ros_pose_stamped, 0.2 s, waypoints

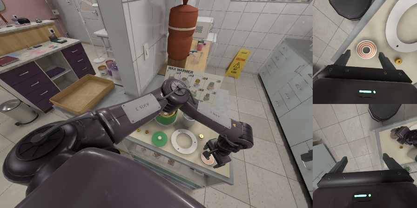R 459 -354 336, 0 0 -100, 0 100 0, 110. L 434 -113 50, 0 0 -100, 67 75 0, 87. Base. Head 34 48. Camera 122 40 692, 56 37 -74, 55 -83 0
right_pose: {position: {x: 0.4585, y: -0.3540, z: 0.3357}, orientation: {x: 0.000, y: -1.000, z: 0.001, w: 0.000}}
right_gripper: {position: 0.1100}
left_pose: {position: {x: 0.4338, y: -0.1133, z: 0.0504}, orientation: {x: -0.356, y: -0.934, z: 0.001, w: 0.000}}
left_gripper: {position: 0.0873}
base: {forward: 0.0000, left: 0.0000, turn_left: 0.000}
head: {pan: 0.586, tilt: 0.837}

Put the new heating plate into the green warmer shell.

right_pose: {position: {x: 0.4585, y: -0.3538, z: 0.3357}, orientation: {x: 0.000, y: -1.000, z: 0.001, w: 0.000}}
left_pose: {position: {x: 0.4342, y: -0.1116, z: 0.0505}, orientation: {x: -0.356, y: -0.934, z: 0.001, w: 0.000}}
base: {forward: -0.0001, left: -0.0001, turn_left: 0.000}
